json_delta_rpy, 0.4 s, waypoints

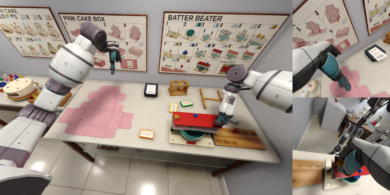R 504 -359 194, 0 -1 -100, -91 42 -1, 20, tips 21 37 153, 34 79 154, 9 77 153. L 743 287 347, 0 0 -100, -100 0 0, 119, tips 21 13 152, 30 -130 154, 6 -130 154. Base. Camera 107 10 748, 68 8 -73, 12 -99 0

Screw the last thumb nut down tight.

{"right": {"position": {"x": -1.3, "y": -0.2, "z": 0.1}, "rotation": {"roll": 0.6, "pitch": -0.2, "yaw": -44.1}, "grip": 0.04, "thumb": {"thumb_x": 1.9, "thumb_y": 16.0, "thumb_z": -4.0}, "index": {"index_x": -1.0, "index_y": -8.2, "index_z": -2.0}, "middle": {"middle_x": -1.0, "middle_y": -6.0, "middle_z": -2.0}}, "left": {"position": {"x": -0.5, "y": 0.0, "z": 0.6}}, "base": {"forward": -0.1, "left": -0.3, "turn_left": 0.0}}
